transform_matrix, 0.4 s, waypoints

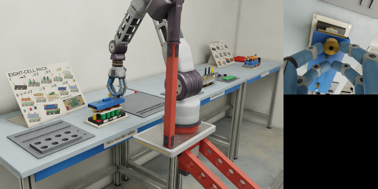R 696 -7 996, -4 10 -99, -96 -30 1, 23, tips 18 -18 147, 18 21 147, -18 8 143, -18 -7 143. Base. Camera -374 989 1430, 64 -72 -29, -74 -67 1
matrix: 0.294 -0.955 -0.035 0.696 -0.950 -0.296 0.096 -0.007 -0.102 0.005 -0.995 0.996; gripper: 0.023; thumb: 0.018 -0.018 0.147; index: 0.018 0.021 0.147; middle: -0.018 0.008 0.143; ring: -0.018 -0.007 0.143
base: 0.000 0.000 0.000

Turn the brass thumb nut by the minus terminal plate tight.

matrix: 0.072 -0.997 -0.013 0.701 -0.992 -0.073 0.102 -0.006 -0.102 0.005 -0.995 0.996; gripper: 0.025; thumb: 0.019 -0.020 0.147; index: 0.018 0.022 0.147; middle: -0.018 0.010 0.143; ring: -0.018 -0.009 0.143
